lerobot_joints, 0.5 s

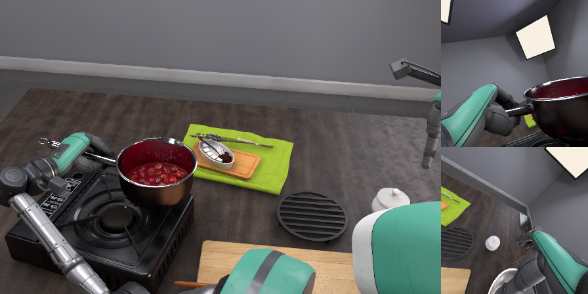R joints 116 9 -76 80 -111 96 -113, 543 67 350, 0 0 -100, 100 0 0, 96, tips 15 -12 123, 21 106 124, 4 106 125, -13 107 122, -28 104 102. L joints 18 42 72 70 85 -88 -46, 379 681 191, 68 -33 -66, -73 -16 -67, 0, tips 15 -40 122, 22 -49 124, 5 -46 122, -12 -48 122, -27 -48 109. Torso joints 224. Camera -246 125 831, 73 34 -59, 44 -89 4
{"right_j1.pos": 115.6, "right_j2.pos": 9.3, "right_j3.pos": -76.1, "right_j4.pos": 79.9, "right_j5.pos": -111.3, "right_j6.pos": 96.4, "right_j7.pos": -113.1, "right_grip.pos": 100, "right_thumb_x.pos": 14.9, "right_thumb_y.pos": -12.0, "right_thumb_z.pos": 123.1, "right_index_x.pos": 21.1, "right_index_y.pos": 105.6, "right_index_z.pos": 124.2, "right_middle_x.pos": 3.9, "right_middle_y.pos": 106.3, "right_middle_z.pos": 125.3, "right_ring_x.pos": -12.6, "right_ring_y.pos": 106.7, "right_ring_z.pos": 121.6, "right_little_x.pos": -28.2, "right_little_y.pos": 104.3, "right_little_z.pos": 102.2, "left_j1.pos": 17.5, "left_j2.pos": 41.8, "left_j3.pos": 71.6, "left_j4.pos": 70.4, "left_j5.pos": 85.1, "left_j6.pos": -87.6, "left_j7.pos": -46.4, "left_grip.pos": 0, "left_thumb_x.pos": 14.5, "left_thumb_y.pos": -40.2, "left_thumb_z.pos": 122.2, "left_index_x.pos": 21.9, "left_index_y.pos": -49.2, "left_index_z.pos": 124.4, "left_middle_x.pos": 4.7, "left_middle_y.pos": -46.5, "left_middle_z.pos": 122.0, "left_ring_x.pos": -12.4, "left_ring_y.pos": -47.9, "left_ring_z.pos": 121.9, "left_little_x.pos": -27.4, "left_little_y.pos": -48.5, "left_little_z.pos": 109.0, "t1.pos": 223.7}

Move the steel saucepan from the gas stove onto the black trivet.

{"right_j1.pos": 115.6, "right_j2.pos": 9.6, "right_j3.pos": -76.0, "right_j4.pos": 80.3, "right_j5.pos": -111.2, "right_j6.pos": 96.4, "right_j7.pos": -113.0, "right_grip.pos": 100, "right_thumb_x.pos": 14.9, "right_thumb_y.pos": -12.0, "right_thumb_z.pos": 123.1, "right_index_x.pos": 21.1, "right_index_y.pos": 105.6, "right_index_z.pos": 124.3, "right_middle_x.pos": 3.9, "right_middle_y.pos": 106.3, "right_middle_z.pos": 125.3, "right_ring_x.pos": -12.6, "right_ring_y.pos": 106.7, "right_ring_z.pos": 121.6, "right_little_x.pos": -28.2, "right_little_y.pos": 104.3, "right_little_z.pos": 102.2, "left_j1.pos": 17.0, "left_j2.pos": 27.3, "left_j3.pos": 63.3, "left_j4.pos": 91.7, "left_j5.pos": 81.2, "left_j6.pos": -78.1, "left_j7.pos": -35.0, "left_grip.pos": 0, "left_thumb_x.pos": 21.7, "left_thumb_y.pos": -69.4, "left_thumb_z.pos": 108.2, "left_index_x.pos": 18.8, "left_index_y.pos": -32.9, "left_index_z.pos": 116.3, "left_middle_x.pos": 4.2, "left_middle_y.pos": -43.6, "left_middle_z.pos": 120.5, "left_ring_x.pos": -12.4, "left_ring_y.pos": -48.3, "left_ring_z.pos": 121.8, "left_little_x.pos": -27.2, "left_little_y.pos": -47.6, "left_little_z.pos": 108.4, "t1.pos": 223.6}
